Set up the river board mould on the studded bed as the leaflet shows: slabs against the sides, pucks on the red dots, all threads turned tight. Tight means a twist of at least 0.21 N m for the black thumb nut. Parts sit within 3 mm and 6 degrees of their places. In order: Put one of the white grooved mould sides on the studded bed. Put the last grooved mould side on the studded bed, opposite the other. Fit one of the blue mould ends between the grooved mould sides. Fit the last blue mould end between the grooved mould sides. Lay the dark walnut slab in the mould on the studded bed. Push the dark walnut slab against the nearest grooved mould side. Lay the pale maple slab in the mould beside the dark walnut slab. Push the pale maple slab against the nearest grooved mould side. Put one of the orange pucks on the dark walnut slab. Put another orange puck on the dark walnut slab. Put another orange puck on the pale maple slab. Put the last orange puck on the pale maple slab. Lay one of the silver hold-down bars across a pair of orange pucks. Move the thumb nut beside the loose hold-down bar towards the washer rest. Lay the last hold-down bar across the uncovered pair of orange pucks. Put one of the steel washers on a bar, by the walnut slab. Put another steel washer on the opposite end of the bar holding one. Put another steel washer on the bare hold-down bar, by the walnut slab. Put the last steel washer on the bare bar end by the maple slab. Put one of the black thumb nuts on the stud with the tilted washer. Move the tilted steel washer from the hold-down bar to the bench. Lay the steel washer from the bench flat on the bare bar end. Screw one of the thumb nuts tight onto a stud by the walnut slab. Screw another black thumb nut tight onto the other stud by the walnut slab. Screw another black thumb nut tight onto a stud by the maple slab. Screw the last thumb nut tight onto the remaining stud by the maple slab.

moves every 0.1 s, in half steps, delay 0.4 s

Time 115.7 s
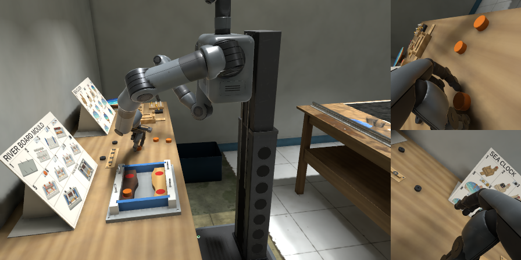C521 R430600627500600501401500485096t517487622i529606623m506607625r482607621e504605586 L423645566476597503485499401024t517481623i526425624m506456575r487460566e454549474

Lt500497500i500503500
Lt500497500i500503500
Lt500497500i500503500
Lt500497500i500503500
Lt500499500i500501500
Lt501496499i500504499m500500499r500500499
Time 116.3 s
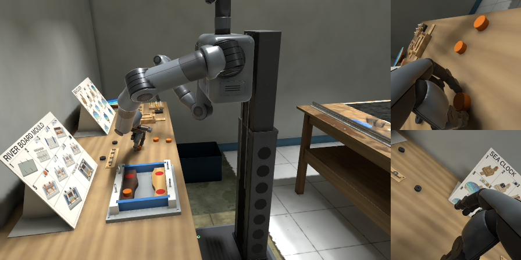C521 R430600627500600501401500485096t517487622i529606623m506607625r482607621e504605586 L423645566476597503485499401016t517477623i526431624m506456575r487460566e454549474

Lt501491498i499508498m500500497r500500497
L500496500i499509498
L500472500t501491498i499510497m500500497r500500497
L502444499t501491498m500500497r500500497
L502414496m500500497r500500497
L503398486t502490498i499509498m500500497r500500497
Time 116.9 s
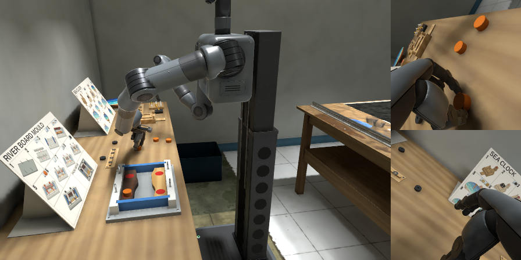C521 R430600627500600501401500485096t517487622i529606623m506607625r482607621e504605586 L423645566476597503485499401013t517474623i525433625m506456572r487460564e454548474

Re501500502 L505400456502496499500e507416445
L509418422502490499500m500500497r500499497e521424419
Re499500498 L510450395500486500500e533442411
L512480380499484498500m500500497
L511496375499482498500m500499498r500499499
